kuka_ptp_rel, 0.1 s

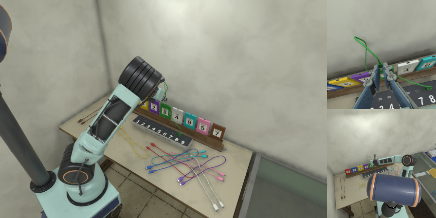R joints 36 35 65 121 72 -31 -87, 609 164 212, 70 16 -70, 23 -97 0, 11. Torso joints 346. Base. Camera -60 -457 865, 57 53 -62, 70 -72 3

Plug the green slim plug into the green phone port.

PTP_REL {A1 -0.03, A2 0.11, A3 -0.12, A4 -0.01, A5 -0.25, A6 0.02, A7 0.14}
GRIP(0.0)
